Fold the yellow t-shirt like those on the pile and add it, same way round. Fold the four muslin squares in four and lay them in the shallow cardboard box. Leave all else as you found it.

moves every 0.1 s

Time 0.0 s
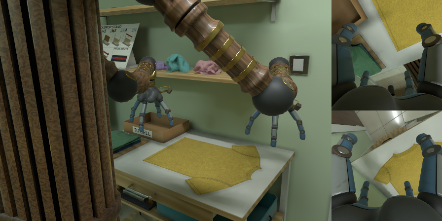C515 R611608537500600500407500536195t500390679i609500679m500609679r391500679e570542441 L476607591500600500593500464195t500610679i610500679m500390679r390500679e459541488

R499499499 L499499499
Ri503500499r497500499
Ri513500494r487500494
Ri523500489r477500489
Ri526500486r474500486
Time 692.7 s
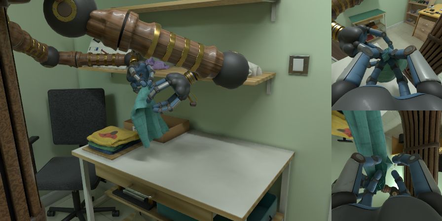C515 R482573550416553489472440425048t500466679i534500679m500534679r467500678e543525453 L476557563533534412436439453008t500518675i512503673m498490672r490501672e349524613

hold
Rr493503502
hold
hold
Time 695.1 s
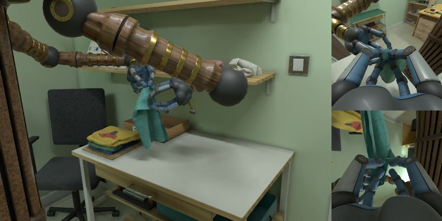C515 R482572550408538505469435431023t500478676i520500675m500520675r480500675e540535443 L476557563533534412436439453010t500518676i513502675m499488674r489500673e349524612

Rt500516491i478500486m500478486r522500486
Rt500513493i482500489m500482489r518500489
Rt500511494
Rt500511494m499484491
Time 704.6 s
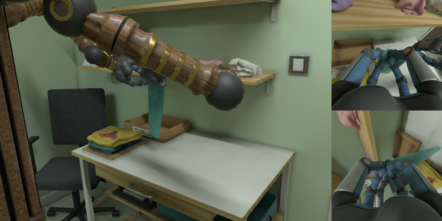C515 R491551583523550584412548496005t500487674i511502673m501512674r490498672e537538445 L472555598575550543563427473008t500516677i512501676m499488676r491500674e350461618

R484494511m499477484 L482500514
R484496511 L482500514500500500500
R483497511 L481500515
R483498511 L481500515
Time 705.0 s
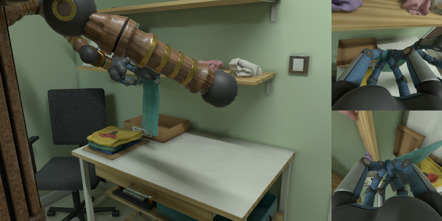C515 R484549589522550584412547495005t500487674i511502673m501512674r490498672e536539455 L465555603576550543563427473008t500516677i512501676m499488676r491500674e340459618

R484498511 L482500515
R485499511 L483500515
R484499512 L483500515
R484499512 L482500516
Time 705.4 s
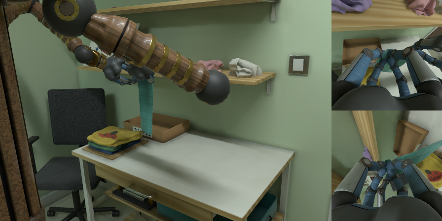C515 R476549595522550584412547495005t500487674i511502673m501512674r490498672e532540465 L458555610576550543563427473008t500516677i512501676m499488676r491500674e331457616

R485499512 L482500516
R485499513 L483500516
R485499513 L483500517
R485499513 L483500517e473504496
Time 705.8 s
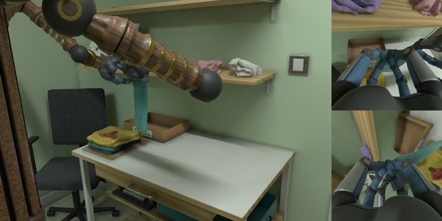C515 R469549602522550584412547495005t500487674i511502673m501512674r490498672e528540475 L451555616576550543563427473008t500516677i512501676m499488676r491500674e321455614

R485499513 L483500517e470512495
R485499513 L483500517e472508495
R486499513 L483499517e478502494
R487499513 L484499517e481499494
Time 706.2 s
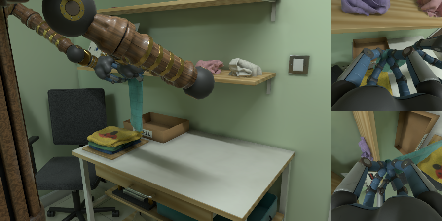C515 R462549609522550584412547495005t500487674i511502673m501512674r490498672e524540485 L444555623576550543563427473008t500516677i512501676m499488676r491500674e309458612

R488499513 L484500517e483499494
R488499513 L486500516e485498495
R490499511 L487500514e488499495
R493499507 L489500510e491501496
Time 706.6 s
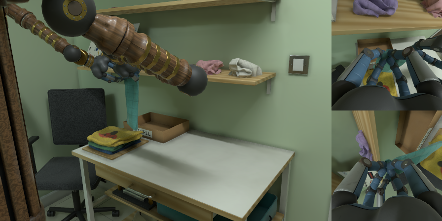C515 R457549616522550584412547495005t500487674i511502673m501512674r490498672e519539492 L438555630576550543563427473008t500516677i512501676m499488676r491500674e302457609

R495499503 L492500507e494500498
R498498500 L496500504e498500500
hold
hold
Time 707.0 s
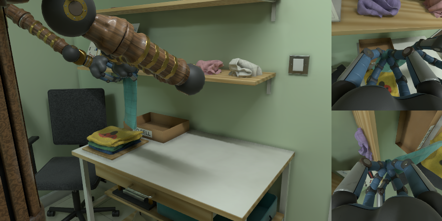C515 R455549617522550584412547495005t500487674i511502673m501512674r490498672e518538494 L436555632576550543563427473008t500516677i512501676m499488676r491500674e300457608

hold
hold
hold
hold
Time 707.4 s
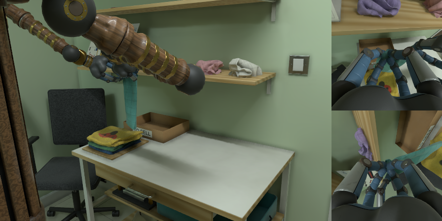C515 R455549617522550584412547495005t500487674i511502673m501512674r490498672e518538494 L436555632576550543563427473008t500516677i512501676m499488676r491500674e300457608

hold
hold
hold
hold
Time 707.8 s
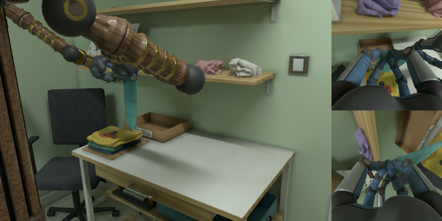C515 R455549617522550584412547495005t500487674i511502673m501512674r490498672e518538494 L436555632576550543563427473008t500516677i512501676m499488676r491500674e300457608

hold
hold
hold
hold
hold
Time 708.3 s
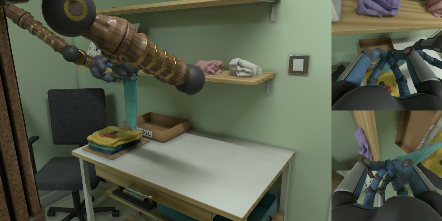C515 R455549617522550584412547495005t500487674i511502673m501512674r490498672e518538494 L436555632576550543563427473008t500516677i512501676m499488676r491500674e300457608

R503501499 L500503502501500500500
R505504501501499499500 L502506504502500499500
R507507503502499498500 L505511506502499499500
R508510504502500498500 L506514508502499499500
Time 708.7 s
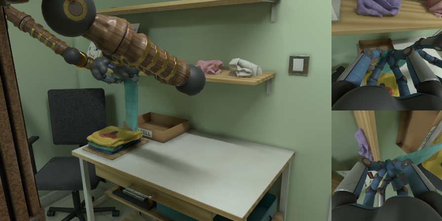C515 R456551619522548585413549495005t500487674i511502673m501512674r490498672e518539493 L438558633576548543562427472008t500516677i512501676m499488676r491500674e300462609

R509512505502500498500 L507515508503500499500
R510512506503499498500 L506515508503500499500
R509511506503499498500 L506514509503499498500
R509512505503500498500 L506514509503499498500
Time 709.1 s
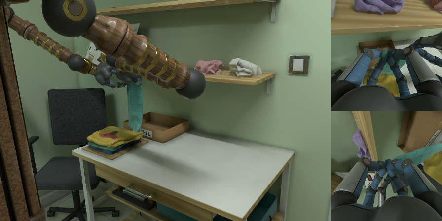C515 R460557623523544587414552497005t500487674i511502673m501512674r490498672e518542491 L441564637578544545560426469008t500516677i512501676m498488676r491500674e302473611

R509513506503500498500 L505515509503500498500
R509513506503500498500 L505516509504500498500
R508514506503500498500 L505516509504499498500
R509514506503499498500 L505515509503499498500
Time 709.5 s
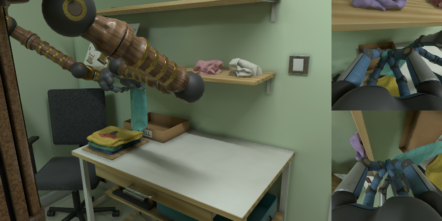C515 R463563627525540588416554499005t500487674i511502673m501512674r490498672e517545489 L444571641579539547557426465008t500516677i512501676m498488676r491500674e302485612

R509513506503499498500 L505514510503499498500
R510514507503500498500 L506514509503500498500
R510514507 L506515509503500499500
R509513507502500499500e499501500 L505515509503499499500
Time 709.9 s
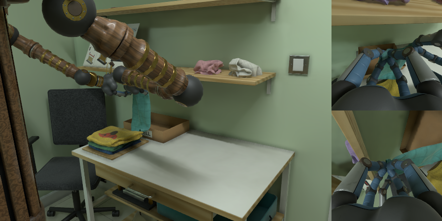C515 R466569631525536590417556501005t500487674i511502673m501512674r490498672e516547488 L448577645580535548555425462008t500516677i512501676m498488676r491500674e303496612

R509513507502500498500 L505514509502499499500
R510513507502500498500 L506514509502500499500
R510513507502500499500 L506514509502500499500
R510513507502500499500 L506513509502499499500
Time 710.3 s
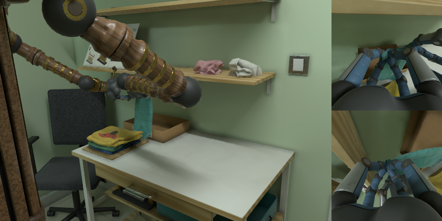C515 R470575636526532591419558503005t500487674i511502673m502512674r490498672e514549488 L451583649581532549553425460008t500516677i512501676m498488676r491500674e305505611

R510512507 L505513510502499499500
R510512507501500499500 L505513509502500499500
R511511508502500499500 L506512509
R511511509 L507512510502500500500
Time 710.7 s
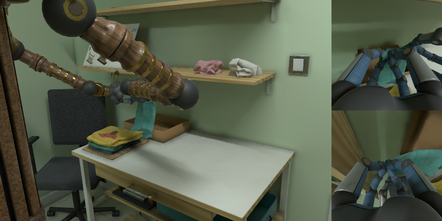C515 R473581640527529592420560504005t500487674i511502673m502512674r491498672e512550489 L454589654582529550552425459008t500516677i512501676m498488676r491500674e308513610

R511511509 L507512511
R512511509500500499500 L507511511501499500500
R512511509 L507511510
R512510509501500500500 L507511511
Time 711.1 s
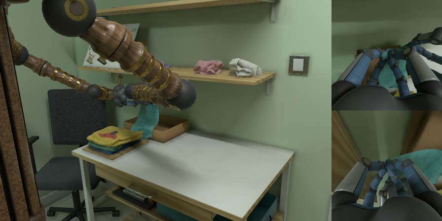C515 R477586646527529592420560504005t500487674i511502673m502512674r491498672e510551491 L458594659582528550552425458008t500516677i512501676m498488676r491500674e312519609

R512509510 L507510511501500500500
R512508510 L508508511
R512507510 L508507512
R513506510 L508506512
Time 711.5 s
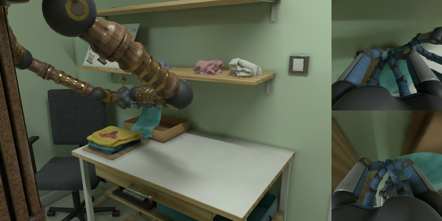C515 R481590651527528592420560505005t500487674i511502673m502512674r491498672e508551494 L462598664582528550551425458008t500516677i512501676m498488676r491500674e317524608

R513504511 L509505512
R514503511 L509504513
R514503512 L509503513
R514502512 L509502513
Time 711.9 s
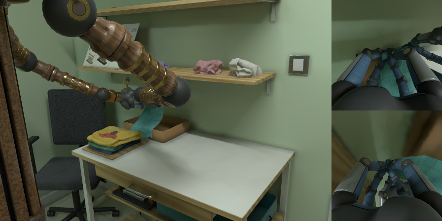C515 R486593658527528592420560505005t500487674i511502673m502512674r491498672e505549498 L466600670582528550551425458008t500516677i512501676m498488676r491500674e322527608

R514501512 L509503513
R514501512e495491514 L510502513
R514501512e494491515 L510501514
R514499512e493493515 L510500514
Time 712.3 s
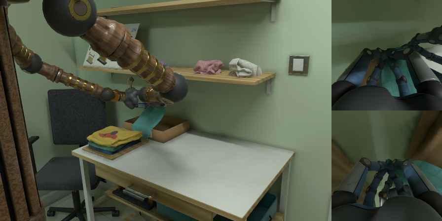C515 R491594664527528592420560505005t500487674i511502673m502512674r491498672e503546503 L471601676582528550551425458008t500516677i512501676m498488676r491500674e328530608

R514498512e493493514 L510500513
R514499512e492492515 L510500513
R514499512e490492515 L510499513
R514498512e489492515 L509499514
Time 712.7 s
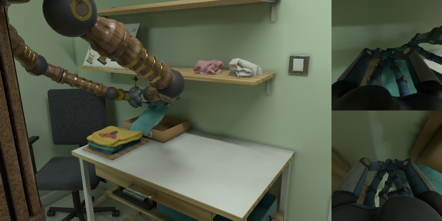C515 R496594671527528592420560505005t500487674i511502673m502512674r491498672e500544508 L476601683582528550551425458008t500516677i512501676m498488676r491500674e334533608

R513498511e490493515 L509499512
R512498509e490494513 L508499510
R509498505e491495511 L505498508
R507498503e492495509 L503499505
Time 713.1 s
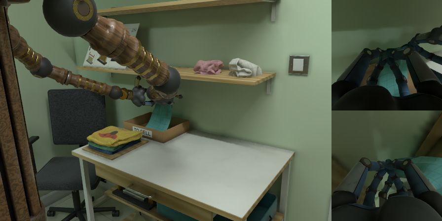C515 R500594676527528592420560505005t500487674i511502673m502512674r491498672e497541512 L480601688582528550551425458008t500516677i512501676m498488676r491500674e339536607

Re494497507
hold
L498498499501500500500
hold
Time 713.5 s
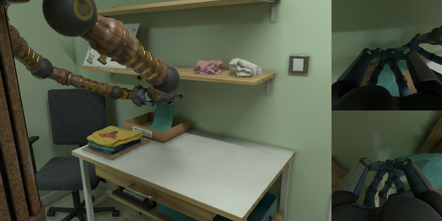C515 R500594676527528592420560505005t500487674i511502673m502512674r491498672e497541513 L481601689582527550551425457008t500516677i512501676m498488676r491500674e340537606

L499499498
hold
hold
hold
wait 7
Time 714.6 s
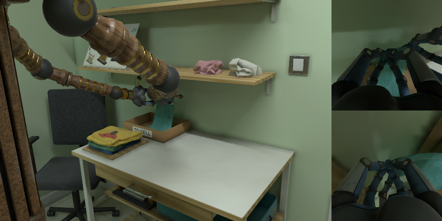C515 R500594677527528592420560505005t500487674i511502673m502512674r491498672e497541513 L481601689582527551551425457008t500516677i512501676m498488676r491500674e340537606

R504501498 L499502499499500501500
R505504499499501501500 L500506500498500502500
R505508499497501502500 L502509501498500503500
R505510499497500503500 L502512502497499504500
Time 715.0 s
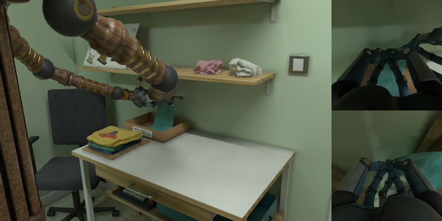C515 R501598677527531591419559503005t500487674i511502673m502512674r491498672e495540514 L482605690581531550553425460008t500516677i512501676m498488676r491500674e343537606

R505511498496500503500 L501513502496499504500
R504511497496501503500 L501512502496500504500
R503511497496501504500 L500513500496500504500
R502512497496500504500 L499513500496500504500
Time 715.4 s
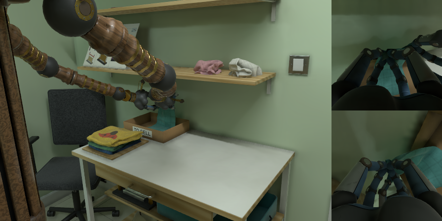C515 R502604677525538589417555500005t500487674i511502673m502512674r491498672e493539516 L483611690580538547556425465008t500516677i512501676m498488676r491500674e347535607

R502511496496500503500 L498513500496500504500
R500512494495501504500 L497513499496499505500
R499512493495501504500 L497513499496499505500
R499511492495500504500 L498512500495500505500
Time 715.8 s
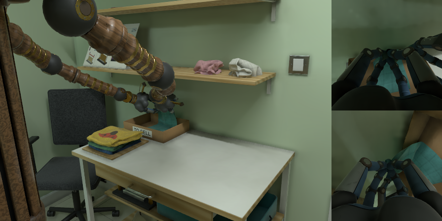C515 R500611676523545586414551497005t500487674i511502673m501512674r490498672e492538518 L482618690577545545560426470008t500516677i512501676m498488676r491500674e352532608

R498511491495500504500 L497512499495500505500
R498510491495500504500 L497510499496500504500
R497511491495500504500 L496510500496500504500
R497510491495500504500i478498485 L495510499496499505500
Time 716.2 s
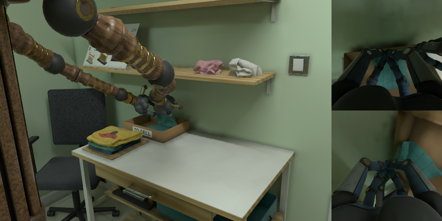C515 R498616673521552583411546493005t500487674i511502673m501512674r490498672e492536519 L482623689575552541564427475008t500516677i512501676m498488676r491500674e356531609

R496510491496500504500 L495508499496499505500
R496510490496500504500 L495507499496499504500
R495509489496500504500 L494507498497499504500i472499480
R495508490496500503500 L494507498497500504500
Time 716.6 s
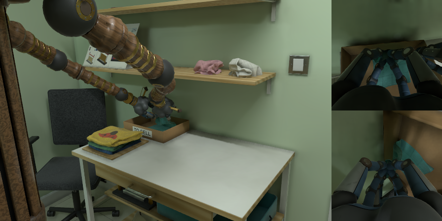C515 R495622671518558580409541491005t500487674i511502673m501512674r490498673e492536520 L480627688572558537567429479008t500516677i512501676m498488676r491500674e359527610

R495509489495500503500r521502486 L494507498496500504500
R495509489495500504500 L493507497496499505500
R495509489496500504500 L493506497497499505500
R495509488496501504500r521502485 L493505498497499504500
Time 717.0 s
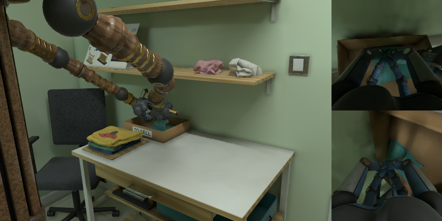C515 R493627668515563576407536488005t500487675i510502673m501512674r490498673e491535521 L478631686569564533571432484008t500516677i512501676m498488676r491500674e361525611

R494509488496500504500 L493506497496499504500
R494508488496500503500 L493505498496499504500
R494508488496500503500 L492505497497500504500
R494509487495500504500 L492505497497499504500
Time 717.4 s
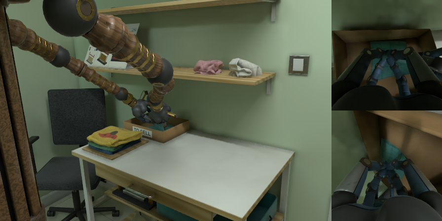C515 R489632664512569572406531487005t500487675i510502673m501512674r490497673e491535521 L476635684566569529574434488008t500516677i512501676m499489676r491500674e362523611

R494509487495500504500 L492505497497499504500
R494508488496500503500 L492504496497499504500
R494507488497500503500e497498504 L492503496497499504500
R494505489497500503500e498497503 L493503497498499504500
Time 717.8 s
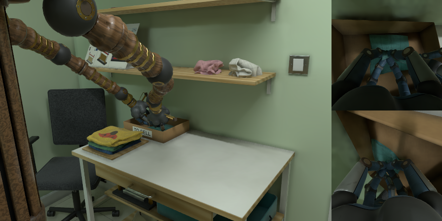C515 R486636661509573568405526485005t500487675i510502673m501512674r490497673e491534521 L473637681563573525577437492008t500516677i513501677m499489676r491500674e364521612

R496503491497500502500 L494502499498499503500
R498502492 L495501499
R499500494499500501500
hold
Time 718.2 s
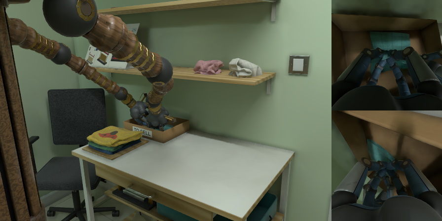C515 R485638660508575566404524485005t500487675i510502673m500512674r490497673e491534522 L472638680562575524578438493008t500516677i513501677m499489676r491500674e364520612

hold
hold
hold
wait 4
R500497494500500501500t500514491i480498487m500479485r519503487 L499498501500500501500t500482489i474499481m501525483r521500486
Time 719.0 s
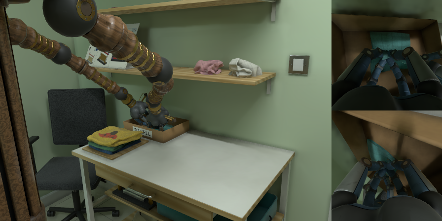C515 R485638660508575566404524484005t500487675i510502673m500512674r490497673e491534522 L472639680562575524578438493008t500516677i513501677m499489676r491500674e364520612

R498497493t500505497i492498495m500490494r508503495 L499497502t500491494i486499490m501513491r509500494
Rt500493502i508498503m500506502r492503503 L498497502501500501500t500503500i504499499m501494500r492500502
Rt500490503i513498505m500511504r487503505 L497498501t500505502i508499502m501490503r487500505
Rt500486504i518498506m500516504r483503505 L497499499t500511503i515499503m501483504r480500506
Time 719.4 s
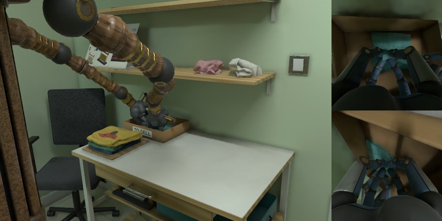C515 R484637659507575566404523484020t500479677i519500676m500519677r481500677e492534521 L472638681561575524579439493018t500520678i518500677m499482677r483500676e364520612

R500497496t500493503i510500504m500509503r490501504 L498499496t500507502i510499503m501490503r488500504
R500497496t500494501i508500501m500508501r492500501 L497498497t500508500i510500501m500491501r490500501
R500497497t500498500i503500500m500503500r497500500 L497497497t500502500i502500500m500498500r498500500
R499497497t500495500i506500500m500506500r495500500 L496497496t500506500i506500500m500494500r495500500
